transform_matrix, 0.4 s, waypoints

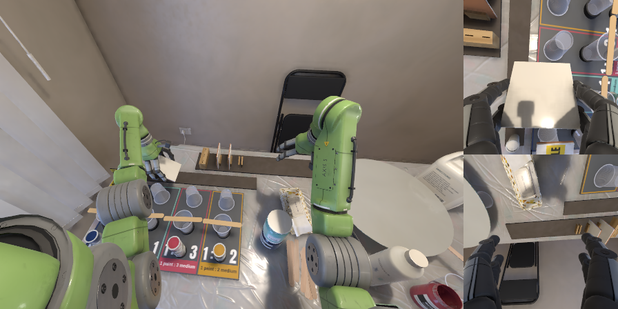R 551 -166 305, 34 1 -94, 0 100 1, 126, tips 18 -74 147, 18 74 147, -18 74 147, -18 -74 147. L 520 366 168, -8 -25 -97, -99 -9 11, 95, tips 18 57 147, 18 -54 147, -18 -43 147, -18 45 146. Base. Camera 108 19 785, 65 9 -75, 14 -99 1
right matrix: -0.940 -0.003 0.342 0.551 0.002 1.000 0.013 -0.166 -0.342 0.013 -0.940 0.305; gripper: 0.126; thumb: 0.018 -0.074 0.147; index: 0.018 0.074 0.147; middle: -0.018 0.074 0.147; ring: -0.018 -0.074 0.147
left matrix: 0.115 -0.990 -0.081 0.520 -0.964 -0.092 -0.248 0.366 0.239 0.107 -0.965 0.168; gripper: 0.095; thumb: 0.018 0.057 0.147; index: 0.018 -0.054 0.147; middle: -0.018 -0.043 0.147; ring: -0.018 0.045 0.146
base: 0.000 0.000 0.000

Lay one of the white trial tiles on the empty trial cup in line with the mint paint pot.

right matrix: -0.940 -0.003 0.342 0.552 0.003 1.000 0.017 -0.170 -0.342 0.017 -0.940 0.304
left matrix: 0.115 -0.990 -0.082 0.521 -0.965 -0.091 -0.247 0.362 0.237 0.107 -0.965 0.169; gripper: 0.080; thumb: 0.019 0.046 0.148; index: 0.018 -0.031 0.147; middle: -0.018 -0.035 0.147; ring: -0.018 0.033 0.146
base: -0.021 0.021 0.048
